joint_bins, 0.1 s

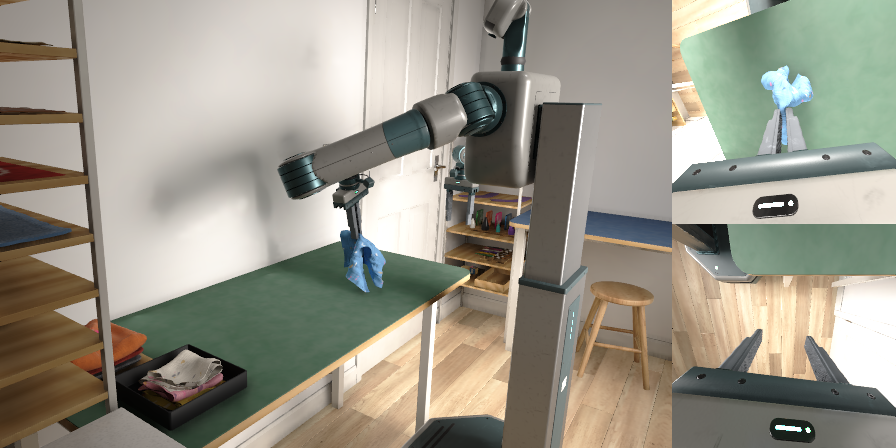R joints 78 82 -111 128 -113 65 -32, 368 -443 929, 0 1 -100, 99 -13 0, 79. L joints 59 45 -78 125 70 -78 77, 463 127 967, 1 -28 -96, -1 96 -28, 9. Torso joints 856. Base. Camera -464 1469 1396, 58 -78 -24, -80 -61 2

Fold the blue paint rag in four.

128 128 128 128 128 128 128 158 127 136 129 130 131 130 122 9 128 128 128 128
